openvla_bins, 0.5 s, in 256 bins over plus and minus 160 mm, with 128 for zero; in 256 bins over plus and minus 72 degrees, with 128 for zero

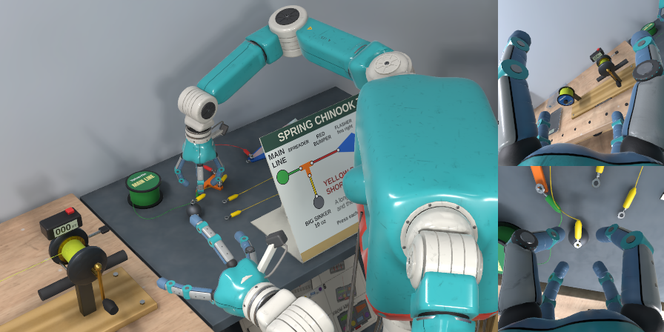R -118 36 1986, -1 82 58, 10 58 -81, 50, tips 0 -33 124, 31 0 124, 0 31 124, -31 0 124. L -68 141 1247, -64 -37 68, 76 -42 49, 126, tips 0 73 123, 73 0 123, 0 -73 123, -73 0 123. Base. Camera 1258, -3 -82 -57

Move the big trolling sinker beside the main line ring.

155 72 83 132 112 150 255 128 105 129 152 128 128 128 153 128 103 128 128 128 128 128 128 128 128 255 128 128 128 128 128 128 128 128 128 128 128 128 128 128 128
